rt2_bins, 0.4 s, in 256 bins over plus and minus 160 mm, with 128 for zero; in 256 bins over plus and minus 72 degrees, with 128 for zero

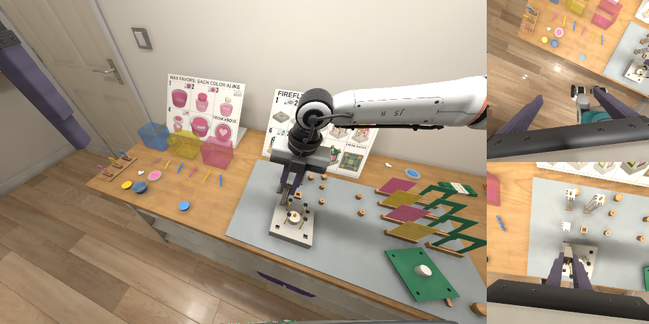R 431 -148 135, 0 0 -100, -37 -93 0, 20. L 331 290 403, 0 0 -100, 18 -98 0, 128. Base. Camera 151 -3 543, 70 -3 -72, -4 -100 0

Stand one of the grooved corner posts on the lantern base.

0 128 128 124 128 128 128 187 128 128 128 128 128 128 0 128 128 128
